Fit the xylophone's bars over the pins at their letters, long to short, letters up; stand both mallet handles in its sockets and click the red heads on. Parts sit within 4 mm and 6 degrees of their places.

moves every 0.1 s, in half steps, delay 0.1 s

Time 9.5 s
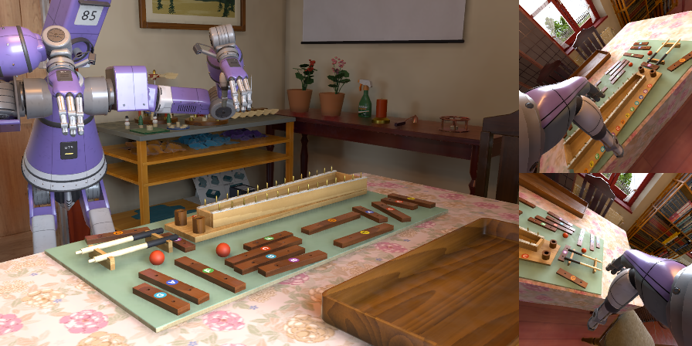C513 R387544563500600500543500410096t515488623i521606624m504606625r487607622e306510562 L478538632500600500457500590096t515512623i521394624m504394625r487393622e465543706

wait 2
Li501500500r500511501
Li502500500m501500500r500542494
Li502500500m502500500r502563467
Lr503549448
Lr502521457
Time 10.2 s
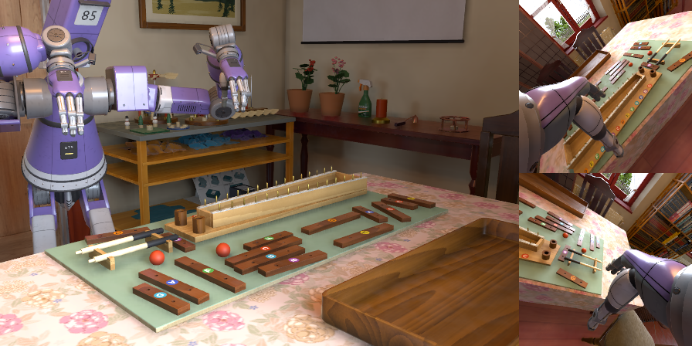C513 R387544563500600500543500410096t515488623i521606624m504606625r487607622e306510562 L478538632500600500457500590096t515512623i523395624m506394625r489458589e465543706

Lr501502478
Lr500500492
Lr500500497
hold
Ri501500500r500489501
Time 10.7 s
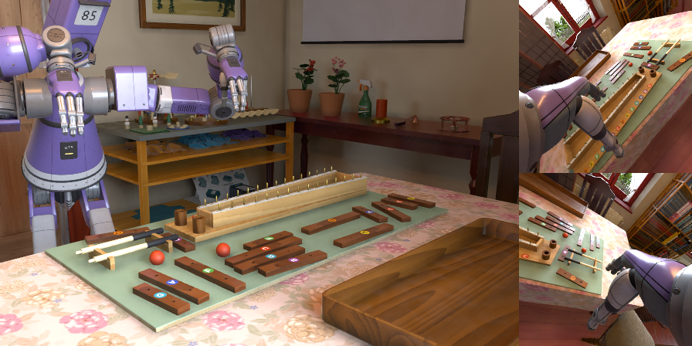C513 R387544563500600500543500410096t515488623i521606624m504606625r487607622e306510562 L478538632500600500457500590096t515512623i523394624m506394625r490460566e465543706

Ri502500500m501500500r500458494
Rm502500500r502437467
Rm502500500r503451448
Ri501500500r502480459
Rr501497481
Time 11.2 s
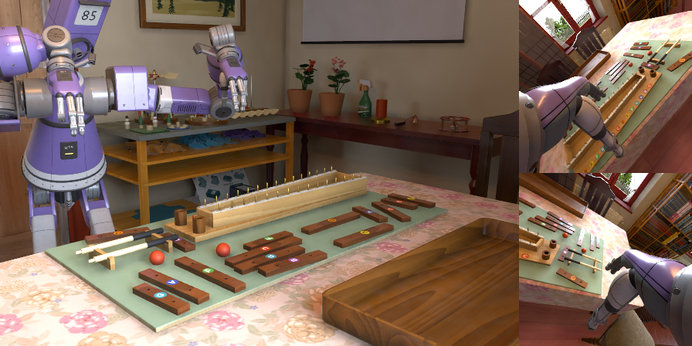C513 R387544563500600500543500410096t515488623i523605624m506606625r490540575e306510562 L478538632500600500457500590096t515512623i523394624m506394625r490460566e465543706

Rr500499493
Rr500500495
R500494500r500501496 L500494500
R498478501e506502498 L498478501e500482497
R498462501e509494498 L498462501e499468498
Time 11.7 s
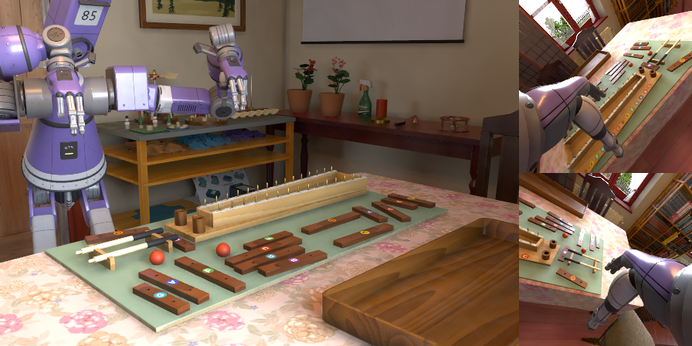C513 R387542563500600500543500410096t515488623i524605624m506606625r490540566e306510561 L478536632500600500457500590096t515512623i523394624m506394625r490460566e465542705

R500456500e507480499 L500456500e498458501
R502458499e506476500 L500460500500500500500e498458501
R502472499e504484502 L502470499e498470501
Re502498499
hold
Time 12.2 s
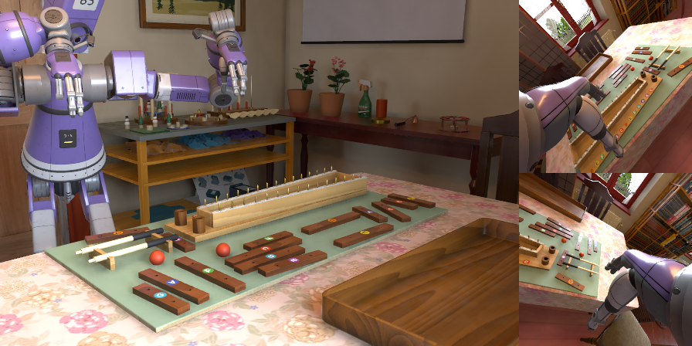C513 R387533563500600500543500410096t515488623i524605624m506606625r490540566e308506561 L478527632500600500457500590096t515512623i523394624m506394625r490460566e465533706

hold
hold
hold
E493505
E471523
E442546
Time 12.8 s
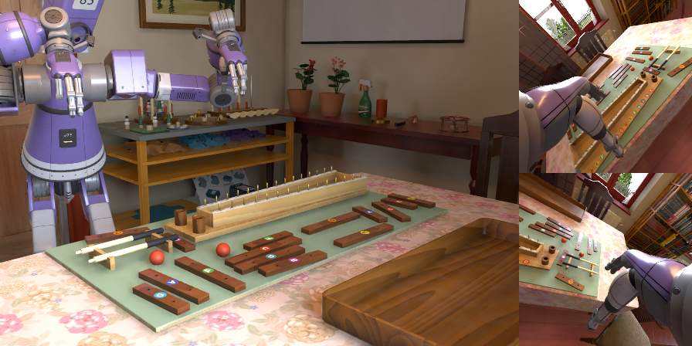C513 R387533563500600500543500410096t515488623i524605624m506606625r490540566e308507561 L478527632500600500457500590096t515512623i523394624m506394625r490460566e465533705

E418565
E414568
E433553
hold
hold
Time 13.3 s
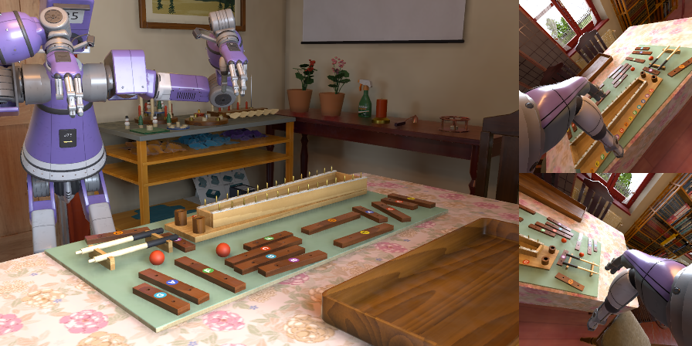C513 R387533563500600500543500410096t515488623i524605624m506606625r490540566e308507561 L478527632500600500457500590096t515512623i523394624m506394625r490460566e465533705

hold
hold
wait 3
B503501502
B510505508
B521511516
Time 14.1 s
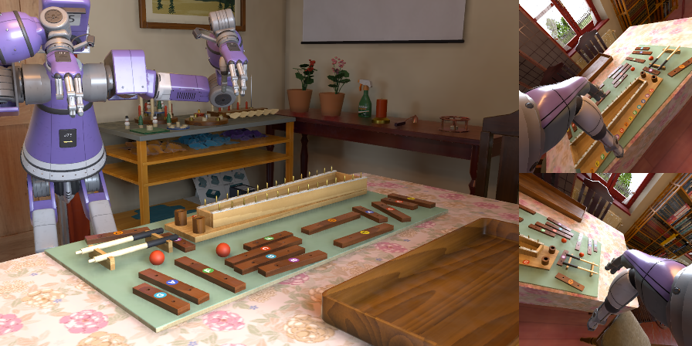C513 R388533563500600500544500410096t515488623i524605624m506606625r490540566e310507560 L478527633500600500456500590096t515512623i523394624m506394625r490460566e466533706

B532517523
B542522530
B549526536
B553528540
B555530542
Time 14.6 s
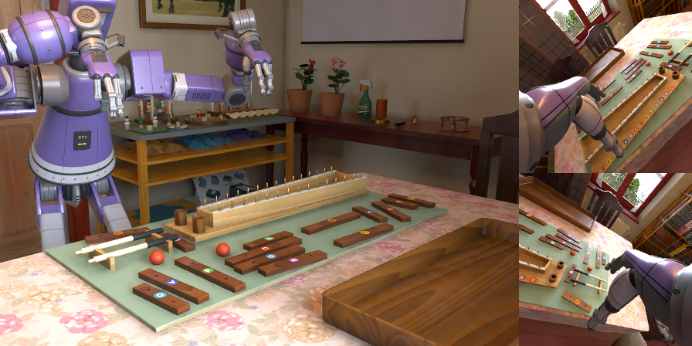C513 R420533555500600500553500415096t515488623i524605624m506606625r490540566e346507542 L502527634500600500447500585096t515512623i523394624m506394625r490460566e483533705

B555531542
B554530540
B550527537
B542522531
B534517525
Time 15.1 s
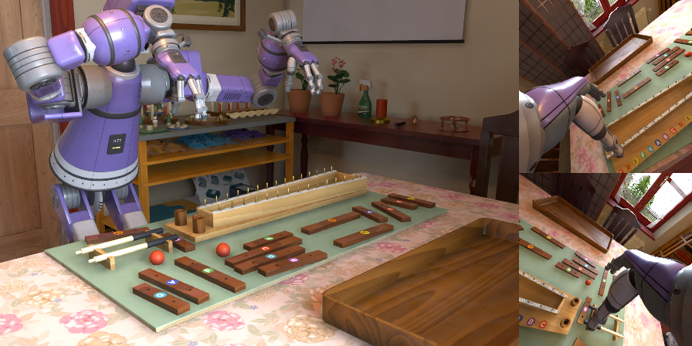C513 R465534550500600500565500424096t515488623i524605624m506606625r490540566e391506527 L534528640500600500435500576096t515512623i523394624m506394625r490460566e504533708

B524512518
B512507510
hold
hold
hold
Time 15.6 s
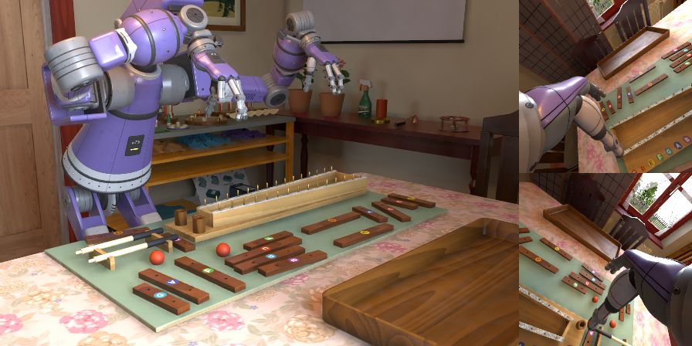C513 R478533551500600500568500427096t515488623i524605624m506606625r490540566e402506525 L543527644500600500432500573096t515512623i523394624m506394625r490460566e508533710

hold
hold
hold
hold
hold
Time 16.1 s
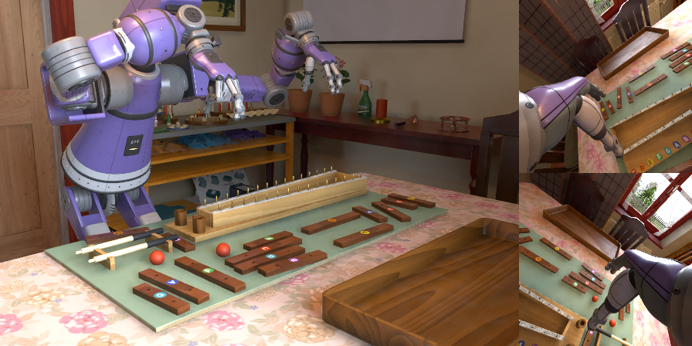C513 R477533550500600500568500427096t515488623i524605624m506606625r490540566e402507525 L542527644500600500432500573096t515512623i523394624m506394625r490460566e508533710

hold
R485498489500498500500t500505501i500491501m500494500e477490495
R467494477500496500500t500511501i500486501m500489500e449484488
R442490462500494500500t500511501i500487500m500488500e420492480
R425488452500492500500t500512500i500489500m500488500
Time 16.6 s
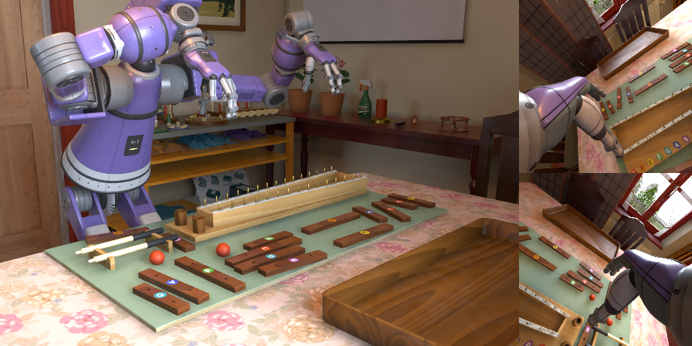C513 R471532546500600500570500429081t515498624i524592625m506596625r490540566e392505522 L543527644500600500432500573096t515512623i523394624m506394625r490460566e508533710

R415486442500490500500t500512500i500488500m500488500
R412486442501490501500t500512500i500488500m500488500
R412486442501490501500t500512500i500488500m500488500
R415486442500490500500t500511500i500495500m500488500
R419488446500490500500t500509500i500495500m500495500
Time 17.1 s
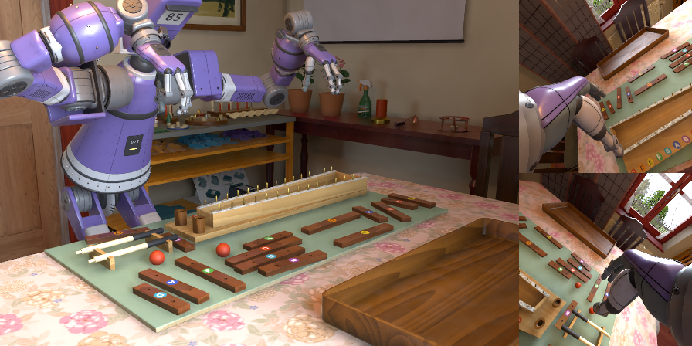C513 R447529530501600500577500436044t515516624i524575625m506577625r490540566e363510520 L543527644500600500432500573096t515512623i523394624m506394625r490460566e508533710

R426488450499492501500t500503500m500496500
R445490462499494501500t500503500i500498500
R465494476501496501500t500505499i500497499m500495499r500500499
R484498488501498501500t500501500i500501500m500499500r500500501
R496498496i500501500r500500501
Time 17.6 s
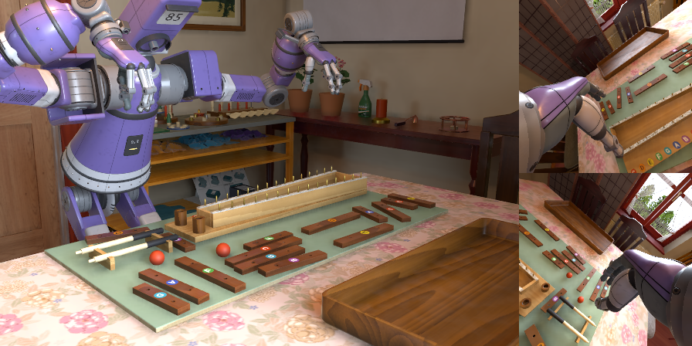C513 R434526522500600500580500440033t515523624i524571625m506571625r490540566e349514524 L543527644500600500432500573096t515512623i523394624m506394625r490460566e508533710

hold
R500500500
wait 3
L501504499499500501500
L504508493496498504500
L507516487495498509500e504512493
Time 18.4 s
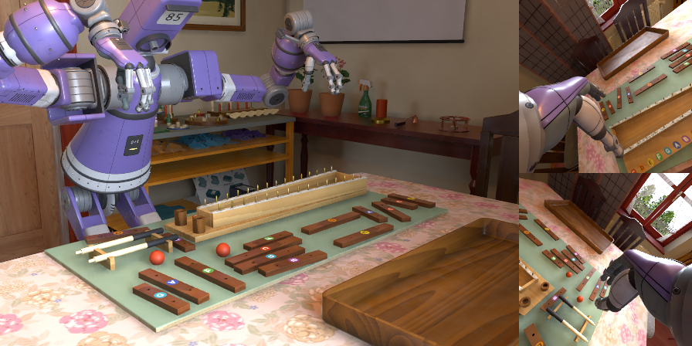C513 R434526521500600500580500440036t515521624i524572625m506572625r490540567e349514524 L543528643499600499432500573096t515512623i523394624m506394625r490460566e508533709

L508522483493498510500e507520487
Re496494502 L509526476491496513500e508528483
L510532469489496515500e508528480
L509536462489496517500e508530480
L507542449487496520500e512534470
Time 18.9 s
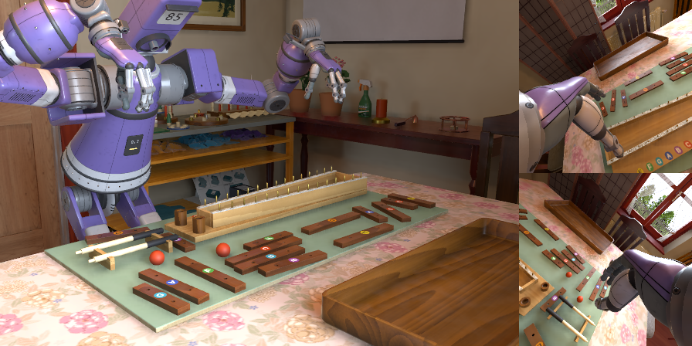C513 R434526521500600500580500440036t515521624i524572625m506572625r490540567e348513524 L545535637488599491429498571096t515512623i523394624m506394625r490460566e510540705

L505544436485498522500e514536461
L502544425487498523500e517536453
L497544415488500524500e518534446
L490544403488502524500e518532440
L479540393489502523500e519526433
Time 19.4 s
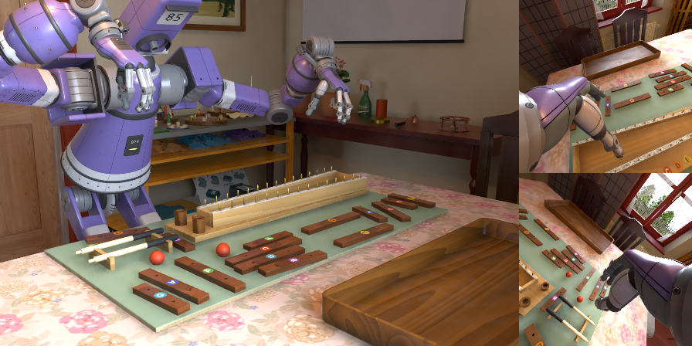C513 R434526521500600500580500440036t515521624i524572625m506572625r490540567e349513524 L544546616466592480430490571096t515512623i523394624m506394625r490460566e515549691

L471536382492504520500e519520424
L462532374495506520500e518512416
L452526370498508517500e518502413
L440522368500508514500e515494410
L433516372503508508500e511484409
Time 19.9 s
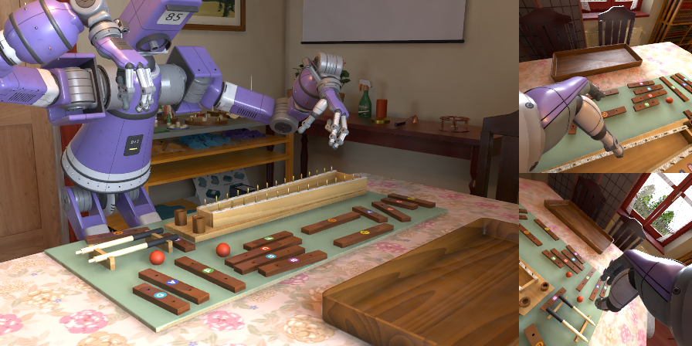C513 R434527521500600500580500440036t515521624i524572625m506572625r490540567e349513524 L533555583449583479437480575096t515512623i523394624m506394625r490460566e520551668

L426514374506508503500e508474406
L424512382507508498500e504466408
L424510391508508494500e500458412
L426510401510506490500e496448414
L429510412509506484500e490444420
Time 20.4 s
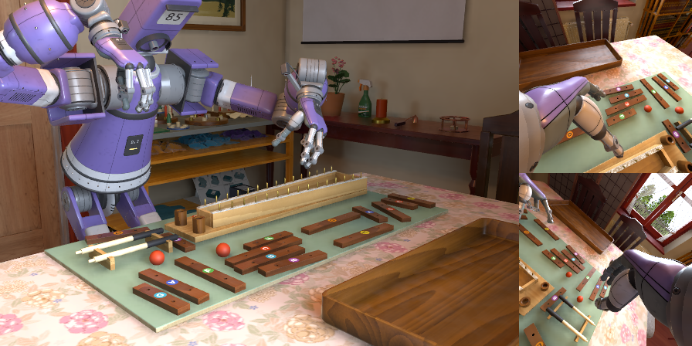C513 R434526521500600500580500440036t515521624i524572625m506572625r490540567e349513524 L513558552447584489443474578096t515512623i523394624m506394625r490460566e521540643

L436510422509504481500e485442426
L450510434509500478500e481440430
L463510443508500474500e478440438
L474506451506498473500e476438447
L485504461503496473500e476440456
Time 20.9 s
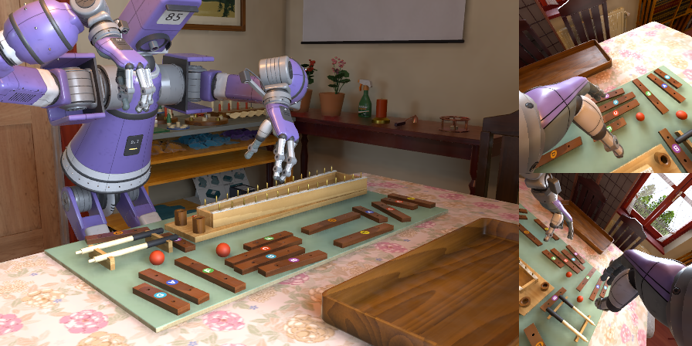C513 R434526521500600500580500440036t515521624i524572625m506572625r490540567e349513524 L500562533465594499440479577096t515512623i523394624m506394625r490460566e515524625

L493500466503496473500e475444465
L502498472502498474500e475450468
L506494476501496476500e476454473
L509494481501496479500e477460478
L509490484499496480500e480466484
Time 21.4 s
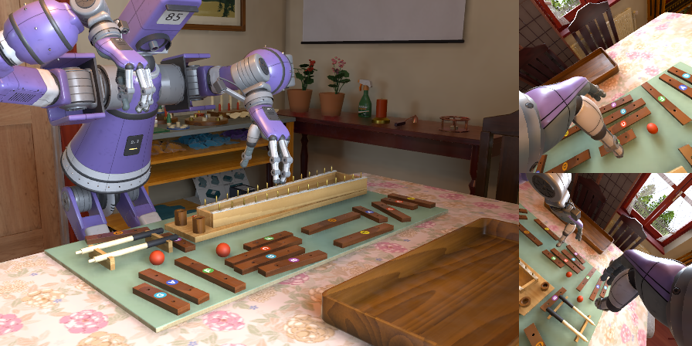C513 R434526521500600500580500440036t515521624i524572625m506572625r490540567e348513524 L500561525488599500434492575096t515512623i523394624m506394625r490460566e508510616

L511492488501496484500e483476486
L508492491500498489500e487480491
L505494494500500492500e491486495
L503498497e496492499
hold
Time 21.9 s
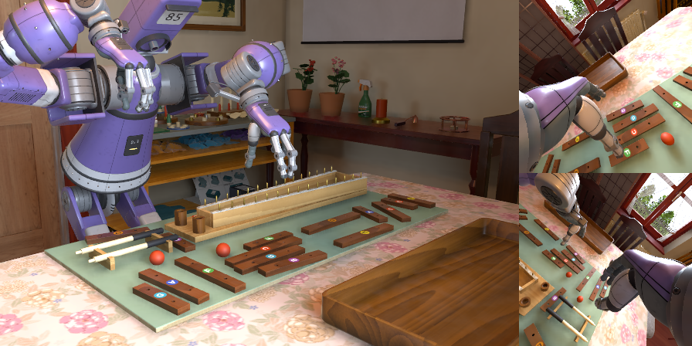C513 R434526521500600500580500440036t515521624i524572625m506572625r490540567e348513524 L503559522500600500432500573096t515512623i523394624m506394625r490460566e505506614

hold
hold
hold
L500520500t500495501i500508501m500505500
L500542500t500490501i500514501m500511500
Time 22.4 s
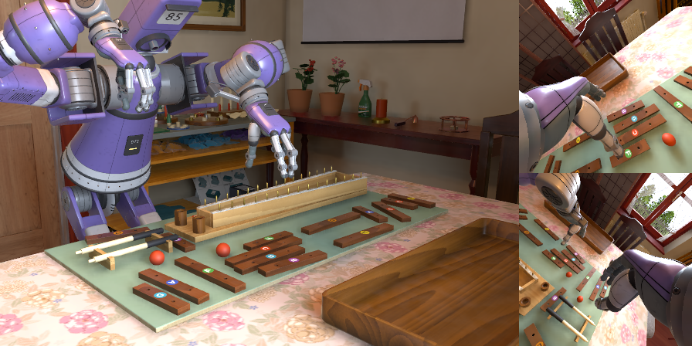C513 R434526521500600500580500440036t515521624i524572625m506572625r490540567e348513524 L503561522500600500432500573096t515511623i523397625m506395625r490460566e505506614

L501570501t500489501i501514500m500512500
L501588501t500487500i501511500m500512500
L499598501500498500500t500488500i500512500m500512500e501544493
L497590500t500488500i500513500m500512500e497542489
L500566500t500487500i500512500m500512500e498534493
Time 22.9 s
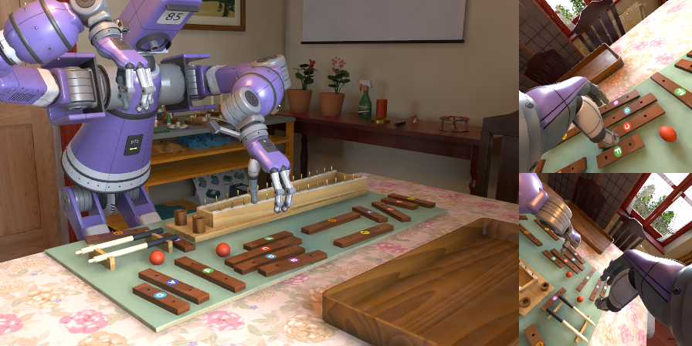C513 R434526521500600500580500440036t515521624i524572625m506572625r490540567e348513524 L503583522500600500431500573059t515491624i524420625m506415625r490460566e506518612

L500546500t500489500i500512500m500512500e498524496
L500522500t500490500i500505500m500512500
Lt500491500i500505500m501505500
L500500500t500497500m501505500
Lt500497500m500503500
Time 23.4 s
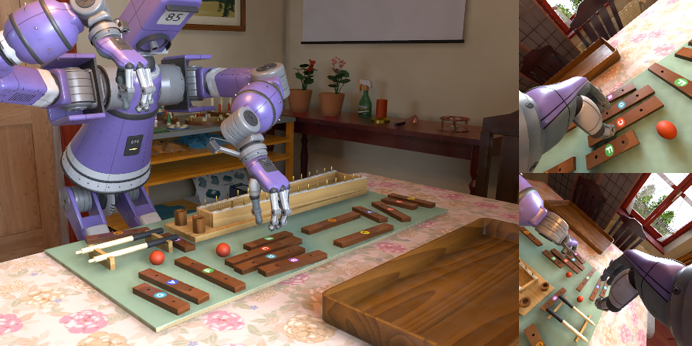C513 R434526521500600500580500440036t515521624i524572625m506572625r490540567e349513524 L503589522500600500431500573031t515477624i524431625m507430625r490460566e505521611

Lt500497499i500502499m500503499r500500499
Lt501489498i499506499m500505498r500500497
Lt500499500i500501500m500501500r500499500
Lt500495499i500502500m500503500r500499499
L500502503t499507501i500494501m500495501r500500501
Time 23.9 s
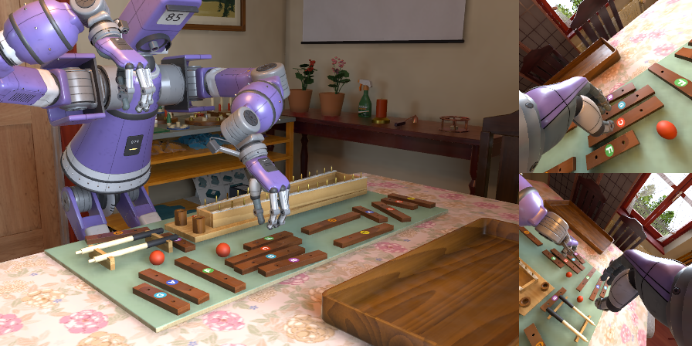C513 R434526521500600500580500440036t515521624i524572625m506572625r490540567e349513524 L503589522500600500431500573021t516471624i524435625m506434625r490459565e506521611

L498506514t499508501i500493501m500493501
L497512530
L495520550i500497500m500497500
L492530561
L493538548500500500500
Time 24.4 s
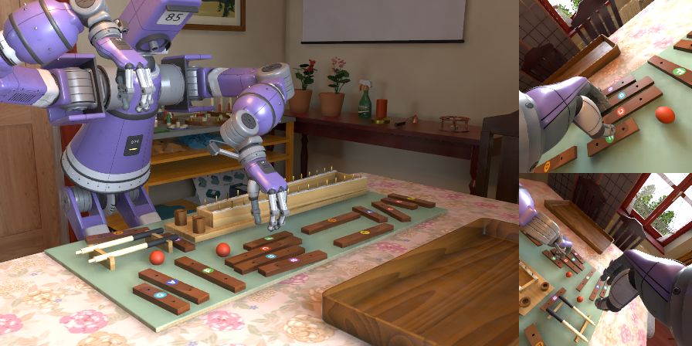C513 R434526521500600500580500440036t515521624i524572625m506572625r490540567e349513524 L502594532500600500431500573036t514479625i524428626m507428625r490460566e511522618

L495542526e509514514
L497538509e500514500
L500528503500500500500e499512499
L496516504
L492506509
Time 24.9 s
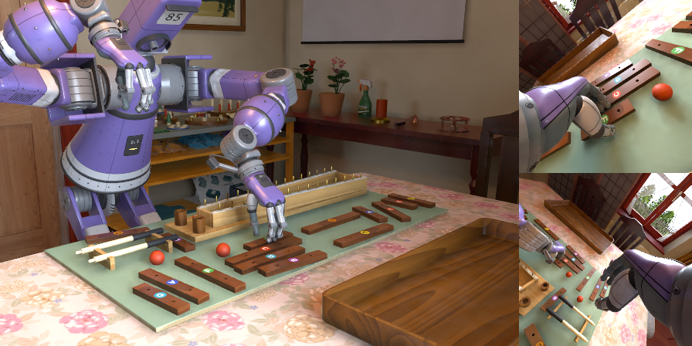C513 R434526521500600500580500440036t515521624i524572625m506572625r490540567e348513524 L501602536500600500431500573036t514479625i524428626m507427625r490460566e512525619

L490502510
L489502512
L488502513
L488500516
L486500515
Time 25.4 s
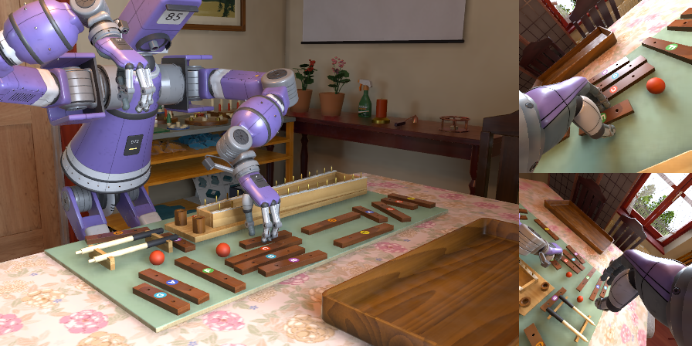C513 R434526521500600500580500440036t515521624i524572625m506572625r490540567e348513524 L498602539500600500431500573036t514479625i524428626m507427625r490460566e513525620

L489500512m500501500
L493502507
hold
hold
Lm499501500
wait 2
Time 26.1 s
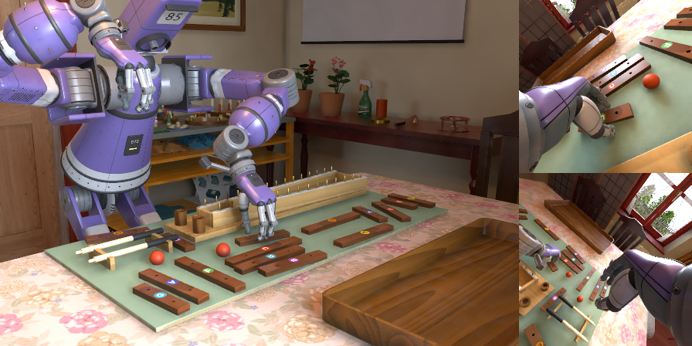C513 R434526521500600500580500440036t515521624i524572625m506572625r490540567e348513524 L496602541500600500431500573036t514479625i524428626m506428625r490460566e513526621

L500484500t501496500i500502500m500501500
L500466497t501491498i500505499m500503499r500500499
L505452483t501491498i500505499m500504499r500500497e496470493
L512450464t500502500i501500500m501501500r500500501e490470485
L521452443i500498500e479478470
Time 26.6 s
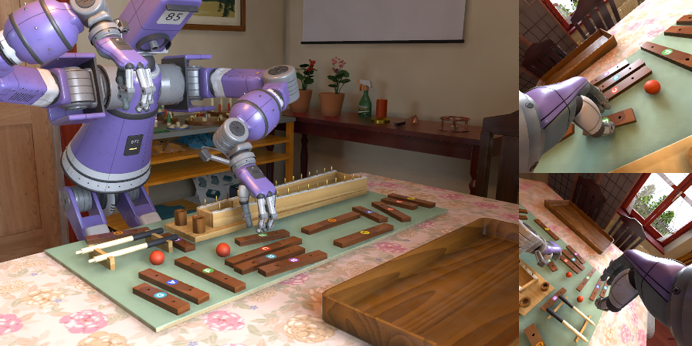C513 R434526522500600500580500440036t515521624i524572625m506572625r490540567e349513524 L497595538500600500431500573024t515471623i524432625m506431624r490460564e512520620

L525460430r500500502e473486464
L522470433i500499500
L517486450
L510504471
L504520487
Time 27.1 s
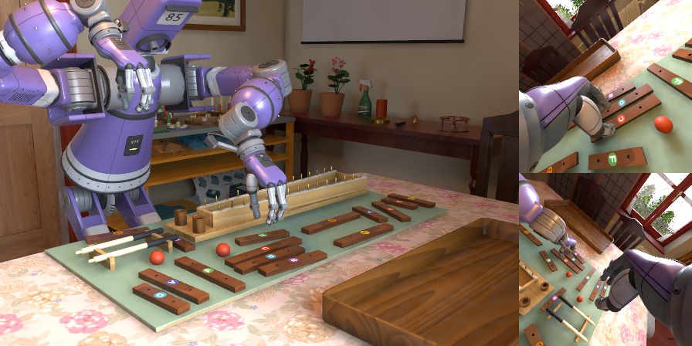C513 R434526521500600500580500440036t515521624i524572625m506572625r490540567e349513524 L502587523500600500432500573031t515477624i524430625m507430625r490460566e506520611

L503518497
hold
L500500500
hold
hold
L500508500504500504500t500502500i500498500m500497500
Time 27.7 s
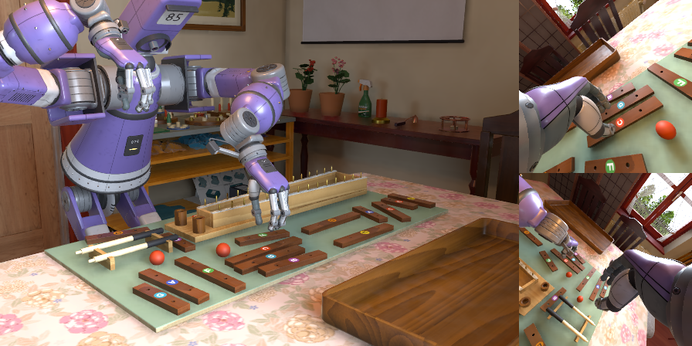C513 R434526521500600500580500440036t515521624i524572625m506572625r490540567e349513524 L503590522500600500431500573031t515477624i524430625m507430625r490460566e506522611

L500516500507500507500
L500526500510500510500
L501532499513500512500
L501532499512500511500
L500528500509500508500
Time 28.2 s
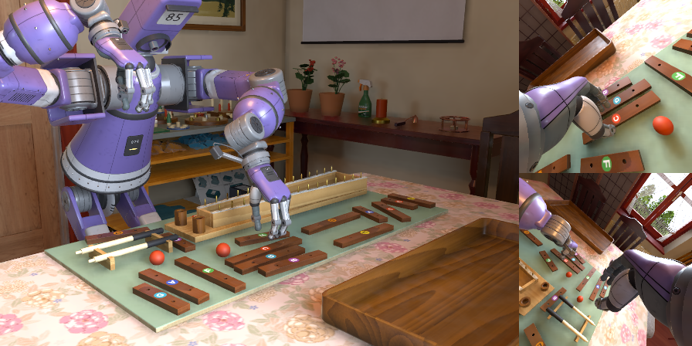C513 R434526521500600500580500440036t515521624i524572625m506572625r490540567e349513524 L503596522492599509432488572036t515478624i524428625m507427625r490460566e503527608

L500524500
L499522501
L495514506e501500501
L489506512e506492505
L486502515e507490507
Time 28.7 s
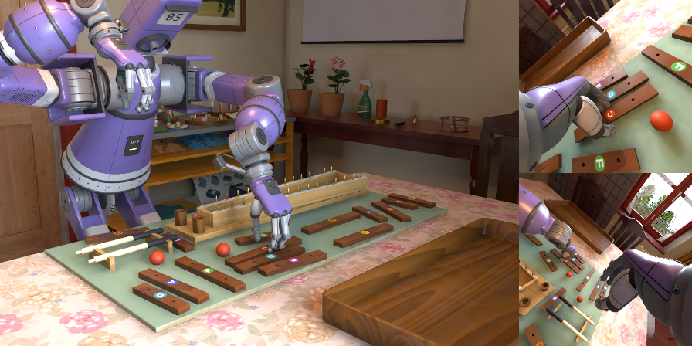C513 R434526521500600500580500440036t515521624i524572625m506572625r490540567e349513524 L502601523489599511432484572036t515478624i524428625m507427625r490460566e503528608

L485502516
L490502510
Lm499500501
hold
L499500501i499500501
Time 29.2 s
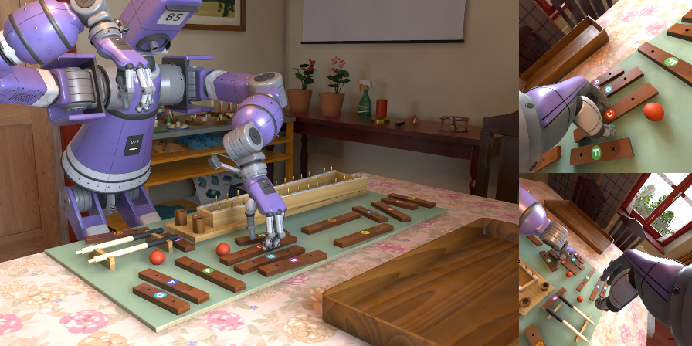C513 R434526521500600500580500440036t515521624i524572625m506572625r490540567e349513524 L499601526489599511432485572036t515479624i524428625m506427626r490460566e504527609

L499500501m500501500
hold
hold
L501500499497500497500t500499500i500502499m500502499
L501500499493500493500t500497500i500504499
